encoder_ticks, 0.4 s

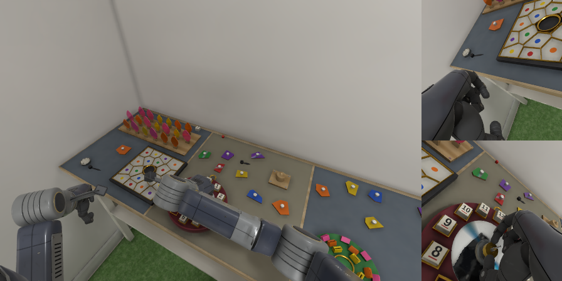R joints -21 49 -58 70 1 -100 88, 480 96 817, 3 0 -100, 94 -35 3, 10, tips 17 29 107, 19 64 108, 7 44 63, -10 42 57, -22 42 51. L joints 101 17 -68 114 16 -83 5, 384 414 839, 0 0 -100, -86 -50 0, 25, tips 16 -19 106, 16 -75 107, 6 -44 74, -10 -40 66, -21 -39 60. Torso joints 541. Base. Camera 116 -12 1412, 74 12 -66, 14 -99 -2
1814,2609,1387,2839,2062,914,3049,10,17,29,107,19,64,108,7,44,63,-10,42,57,-22,42,51,3195,2246,1279,3348,2231,1100,2107,25,16,-19,106,16,-75,107,6,-44,74,-10,-40,66,-21,-39,60,541,0,0,2048

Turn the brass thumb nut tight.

1592,2748,1579,2440,2085,764,3446,0,18,40,101,21,50,101,7,45,63,-11,42,56,-21,42,51,3195,2245,1279,3349,2230,1099,2107,25,16,-18,107,16,-75,107,6,-44,75,-10,-40,67,-21,-39,60,541,0,0,2048
